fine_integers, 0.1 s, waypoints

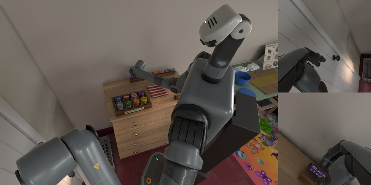R 617 -446 75, 5 -4 -100, 75 -65 6, 28, tips 17 23 124, 25 68 125, 6 68 125, -13 40 67. L 397 457 457, 0 0 -100, -100 0 0, 96, tips 17 13 122, 29 -106 123, 6 -107 125, -18 -107 121. Base. Camera 116 473 920, 30 -63 -72, -89 -45 2
61704,-44590,7542,28096,12820,428,2813,1675,2344,12367,2543,6805,12487,560,6810,12474,-1308,3990,6656,39697,45720,45690,22214,-22214,3,9600,1685,1263,12196,2906,-10597,12349,560,-10689,12459,-1799,-10703,12099,0,0,0

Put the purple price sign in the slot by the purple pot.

61713,-44572,7478,28101,12817,423,2159,1674,2790,12375,2527,6324,12446,560,6360,12431,-1308,4090,6656,39750,45753,45692,22219,-22209,-1,9600,1684,1263,12196,2906,-10597,12349,560,-10689,12459,-1799,-10703,12099,-4,-1,6
